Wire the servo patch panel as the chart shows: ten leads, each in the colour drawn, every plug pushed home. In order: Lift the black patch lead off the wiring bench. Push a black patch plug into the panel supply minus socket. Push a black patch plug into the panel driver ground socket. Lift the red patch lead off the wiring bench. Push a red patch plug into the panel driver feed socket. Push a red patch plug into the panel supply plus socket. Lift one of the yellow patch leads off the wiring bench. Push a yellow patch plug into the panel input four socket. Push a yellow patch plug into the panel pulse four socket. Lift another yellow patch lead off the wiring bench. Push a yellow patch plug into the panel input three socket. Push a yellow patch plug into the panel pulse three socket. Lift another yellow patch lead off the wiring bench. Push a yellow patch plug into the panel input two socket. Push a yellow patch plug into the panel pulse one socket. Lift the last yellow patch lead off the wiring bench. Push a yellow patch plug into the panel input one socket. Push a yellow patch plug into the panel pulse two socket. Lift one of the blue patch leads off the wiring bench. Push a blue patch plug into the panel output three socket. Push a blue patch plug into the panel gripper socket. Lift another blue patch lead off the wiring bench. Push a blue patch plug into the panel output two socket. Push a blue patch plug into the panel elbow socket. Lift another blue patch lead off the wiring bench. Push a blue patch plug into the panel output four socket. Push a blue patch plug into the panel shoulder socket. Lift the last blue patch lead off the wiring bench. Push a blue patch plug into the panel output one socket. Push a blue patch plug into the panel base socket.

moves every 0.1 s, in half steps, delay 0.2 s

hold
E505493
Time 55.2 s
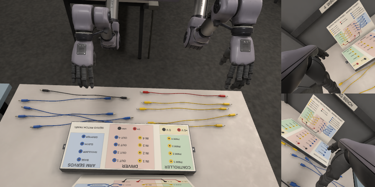C553 R454645384500600500498500400096t515488623i526605624m505606625r484606622l460602603e466658457 L580624369500600500501500600096t515512623i526395624m505394625r484394622l460398603e569639440

E516478
E525465
E524467
hold
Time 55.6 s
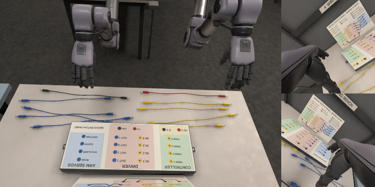C553 R454645384500600500498500400096t515488623i526605624m505606625r484606622l460602603e466658457 L580624369500600500502500600096t515512623i526395624m505394625r484394622l460398603e569639440

hold
hold
hold
hold
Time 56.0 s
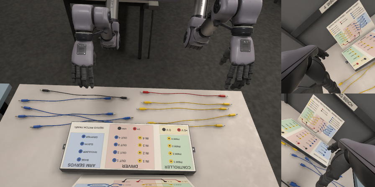C553 R454645384500600500498500400096t515488623i526605624m505606625r484606622l460602603e466658457 L580624369500600500502500600096t515512623i526395624m505394625r484394622l460398603e569639440

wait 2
Rm500498500
Rm500481499r501490501l500498501
Rm500456485r504458494l505476507
Rm500445462r505437467l511447495
Ri500499500m500459456r503449447l512440467
Rm500483469r501478457l507462454
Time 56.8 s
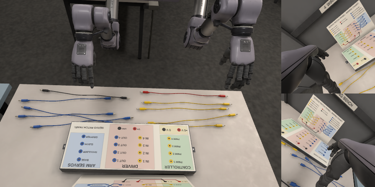C553 R454645384500600500498500400086t515488623i526605624m505572617r487576620l464587609e466658457 L580624369500600500502500600096t515512623i526395624m505394625r484394622l460398603e569639440

Rr500496480l501490466
Ri500501500m500499494r500499494l499502485
Rm500500496r500501495l500501494
Rm500500497r500501496 B498497500
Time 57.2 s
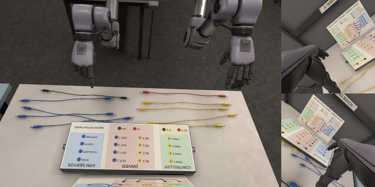C553 R454645384500600500498500400071t515488623i526604625m505544578r489539571l473537564e466658457 L580624369500600500502500600096t515512623i526395624m505394625r484394622l460398603e569639440

B492490500
Rl500500499 B483481500
B475471500
B469463500
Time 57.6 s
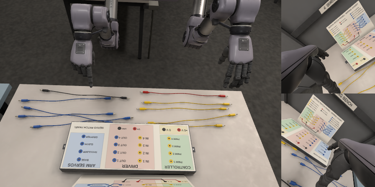C553 R452645386500600500498500400072t515488623i526605625m505544575r489540566l473537560e464658459 L578624371500600500502500600096t515512623i526395624m505394625r484394622l460398603e567639441

B464458500
B461455500
B459452500
B459452500
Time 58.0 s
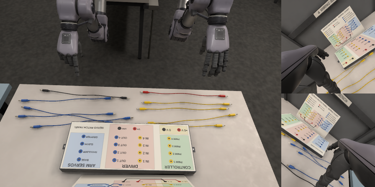C553 R435645401500600500498500400072t515488623i526605625m505544575r489540566l473538560e449658472 L561624386500600500502500600096t515512623i526395624m505394625r484394622l460398603e552639454

B461455500
B465459500
B471466500
B478474500
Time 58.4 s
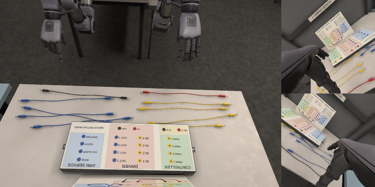C553 R414645419500600500498500400072t515488623i526605625m505544575r489540566l473538560e429658490 L540624404500600500502500600096t515512623i526395624m505394625r484394622l460398603e531639472

B486483500
B493492500
hold
hold
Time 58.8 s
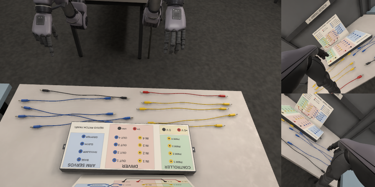C553 R404645428500600500498500400072t515488623i526605625m505544575r489540566l473538560e416658500 L531624413500600500502500600096t515512623i526395624m505394625r484394622l460398603e519639483

hold
hold
hold
hold
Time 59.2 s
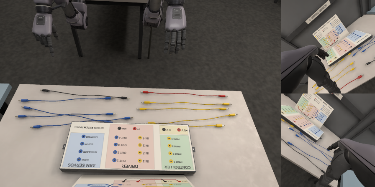C553 R405645427500600500498500400072t515488623i526605625m505544575r489540566l473538560e416658501 L531624413500600500502500600096t515512623i526395624m505394625r484394622l460398603e519639483

R498504498t500501500i500499500 L496504494500504500500t500499500i500501500m500501500r500501500l500501500
R494508494500502500500t500504501i500496501 L490508486502510500500t500496501i500504501m500505500r500505500l501503502
R488516490500506500500t500507501i499493501 L482516476504516500500t500493501i499507501m500508500r501508500l501505503
R482522484500508500500t500509501i499491501 L476524466506524500500t500491501i499509501m500510500r501510500l502507504
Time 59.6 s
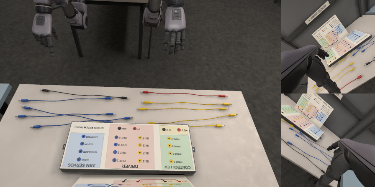C553 R404645427500600500498500400070t515489623i526604625m505544575r489540566l473538560e416658501 L530625412500600500504500600096t515511623i526396625m505394625r484394622l460399604e519639483

R478526482500508500500t500511500i499490500 L470532462506530500500t500489500i499510500m500510500r501510500l502507503
R476530482500510500500t500511497i499490496 L466536458506532502500t500489500i499510500m500511500r501510500l502507503
R474532482500510500500t500511492i499490492 L464540460506532504500t500489500i499510500m500511500r501510500l502508502
R474534482500510500500t500510488i499490488 L462542464506532506500t500489500i499510500m500511500r501511500l502509502
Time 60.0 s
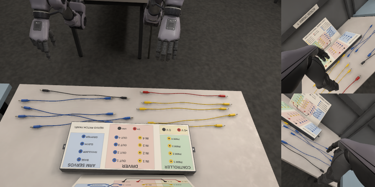C553 R400650424500600501492501400052t515501624i525592626m505544575r489540566l473538560e413659502 L524630405501600505523495597077t515499624i525408626m505407625r485407622l462407608e520637482

R472536484500512500500t500510487i499490488 L460544468504532508500t500489500i499511500m500511500r501511500l502510501
R468538484500512500500t500510492i499491492 L458544470504532510500t500489500i499510500m500511500r501511500l502509500
R466536486498510500500t500510496i499491496 L458546474504530512500t500490500i499510500m500511500r501511500l502510500
R464538486498512500500t500510499i499490499 L456548476504530514500t500492500i499505500m500505500r500505500l502508500
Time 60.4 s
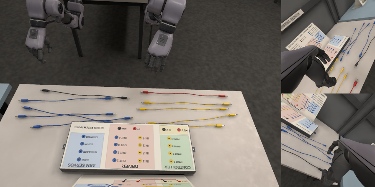C553 R394658420501600501484501401031t515515611i524577612m505544575r489540566l473538560e410660504 L515640397498599510546492588050t515486624i523421626m505421625r486421622l465419610e521633480

R464542488500512500500t500505500i499495500 L456548480504528518500t500498500i500505500m500504500r500504500l501503500
R462544488498512502500t500502500i499495500 L456550484504526520500t500501500i500502500m500501500l501503500
R462542490498512502500 L458548490502524520500t500497499i500505499m500503499
R464538492498510500500t500501500 L462542494502520520500t500499500i500501500m500501500l500500499
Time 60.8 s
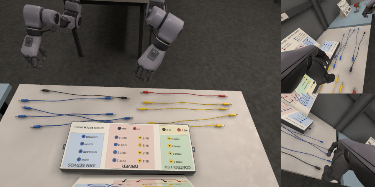C553 R386667417501600501475501403016t515525609i523568610m505544575r489540566l473538560e405661507 L505650393490598516566495575034t515478624i523429626m505429625r487429622l467427610e522629477

R472528496498508500500t500502500 L472530496502512516500t500498500i500501500l500500499
R484518498t500503499 L484518498500506510500i500498500
R492508498500502502500t500501499i500497499m500500499r500500499 L492510500i500499500
R498502500i500501500m500500499r500501500
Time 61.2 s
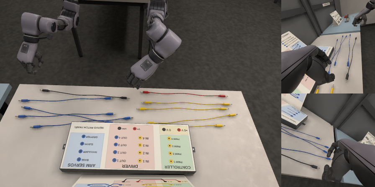C553 R379674416501600500469500405013t516526609i523565610m505544575r489540566l473538560e401662510 L497658392480596520575502566031t515477624i522431626m505430625r487430622l467429609e523626475

Rt500501500i500501500m500499500
Rt500501500m500500501
hold
R500508500r500499500e500508500 L500508500e502506498
R500524500e500524500 L500524500e502520498
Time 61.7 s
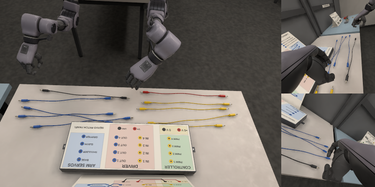C553 R378675416500600500468500405012t516528608i523565609m505543574r489541566l473538560e400662510 L497659392479596520575503566031t515476624i523430626m505430625r487430622l467429609e523626476

R500538500e500536502 L500538502e502534500
R500548500e500540504 L500548502e502540500
R500546500e500540504 L500546500e502538500
R500540500e500540502 L500540500e502536498
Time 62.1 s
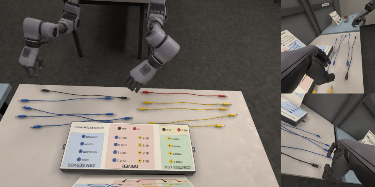C553 R378681416500600500468500405012t516528608i523565609m505544575r489540566l473538560e401666511 L497665392479596520575503566031t515476624i523430626m505430625r487430622l467429609e524630476

R500536500e498538500 L500536500e502536498
R500534500e498538500 L500534500e500534498
R500536500e498538500 L500536500e500536498
R500536500e500538500 L500536500e500536498
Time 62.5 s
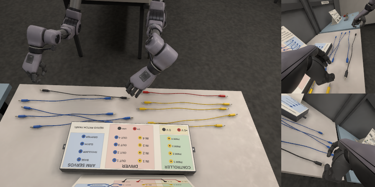C553 R378690416500600500468500405012t516528608i523565609m505544575r489540566l473538560e401675511 L497674392479596520575503566031t515476624i523430626m505430625r487430622l467429609e524639476

R500538500e500540500 L500538500e500536498
R500530500e498538498 L500530500e500536498
R500514500e498526496 Le500524498
L500502500
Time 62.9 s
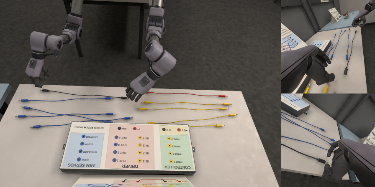C553 R378698416500600500468500405012t516528608i523565609m505544575r489540566l473538560e401683511 L497682392479596520575503566031t515476624i523430626m505430625r487430622l467429609e524647476

hold
R500500500
hold
hold
